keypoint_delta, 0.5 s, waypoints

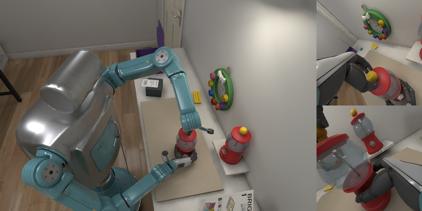R 147 970 553, 17 31 94, 97 13 -22, 81, tips 15 0 125, 22 93 126, 4 99 126. L 148 800 562, 0 100 0, -11 0 -99, 37, tips 14 -21 124, 22 -73 125, 4 -72 125. Base. Camera 1051, 0 75 67, 100 0 0

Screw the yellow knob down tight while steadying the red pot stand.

R499500500515503497486500503t501524500i500487501m500489500 L501500501503501521498501477t501490499i499506499m500503500 B500500500
